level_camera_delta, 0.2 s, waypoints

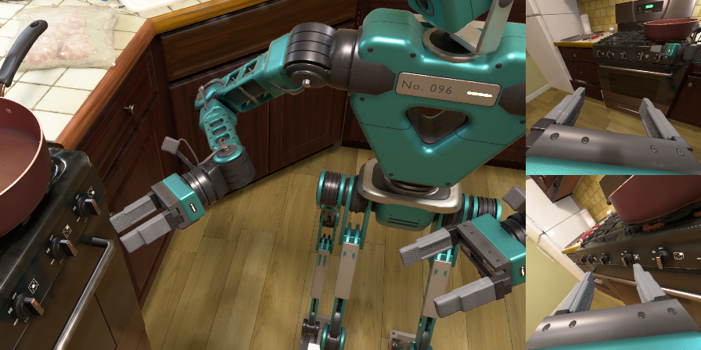R -221 638 520, -82 17 -54, -46 36 81, 67. L 219 581 392, -92 28 -26, -19 27 94, 94. Camera 1575, 0 70 71, 100 0 0

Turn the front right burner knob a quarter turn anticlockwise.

R499514519510516499475 L500500500
